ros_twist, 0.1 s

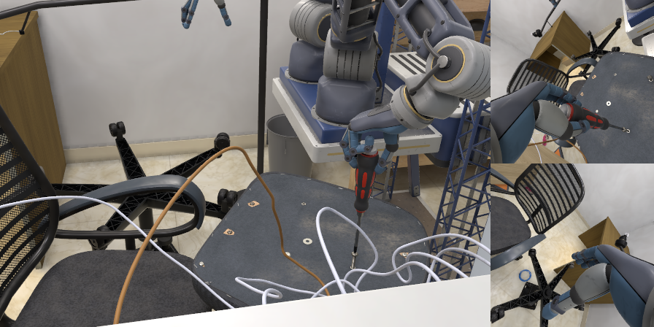R 521 8 951, 0 0 -100, 100 0 0, 81, tips 13 -10 103, 18 89 104, 3 90 105, -11 90 102. L 337 580 879, 3 -3 -100, -69 72 -4, 21, tips 13 -19 104, 19 -53 105, 5 -54 105, -8 -36 47. Camera 651 1224 1289, -16 -84 -51, -98 18 1

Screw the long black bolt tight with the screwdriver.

right_twist: {linear: {x: 0.000, y: 0.001, z: 0.000}, angular: {x: 0.00, y: 0.00, z: 0.00}}
right_gripper: {position: 0.081}
right_thumb: {thumb_x: 0.000, thumb_y: 0.000, thumb_z: 0.000}
right_index: {index_x: 0.000, index_y: 0.000, index_z: 0.000}
right_middle: {middle_x: 0.000, middle_y: 0.000, middle_z: 0.000}
right_ring: {ring_x: 0.000, ring_y: 0.000, ring_z: 0.000}
left_twist: {linear: {x: 0.004, y: 0.006, z: 0.001}, angular: {x: 0.04, y: 0.02, z: 2.19}}
left_gripper: {position: 0.007}
left_thumb: {thumb_x: 0.000, thumb_y: 0.000, thumb_z: 0.000}
left_index: {index_x: 0.000, index_y: 0.000, index_z: 0.000}
left_middle: {middle_x: 0.000, middle_y: 0.000, middle_z: 0.000}
left_ring: {ring_x: 0.000, ring_y: 0.000, ring_z: 0.000}
